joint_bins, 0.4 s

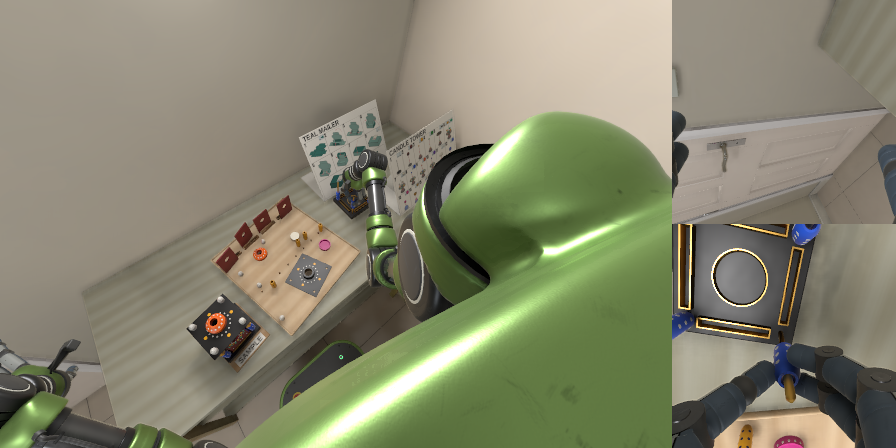R joints 37 17 86 29 -80 129, 523 -495 110, -7 0 -100, -96 -26 7, 8, tips 0 -13 146, 12 11 147, -12 12 147. L joints 25 0 130 0 -109 0, 524 426 301, 80 37 -47, -43 -20 -88, 126, tips 0 75 145, 12 -74 147, -12 -74 147. Torso joints 689. Base. Head -40 57. Camera 87 -45 901, 42 -34 -84, -64 -77 0

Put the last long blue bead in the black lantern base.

128 127 110 130 144 119 0 128 129 127 128 128 128 128 128 128 128 128 128 128 128 128 255 128 128 128 128 128 128 128 128 128 128 128 128 128 128 128
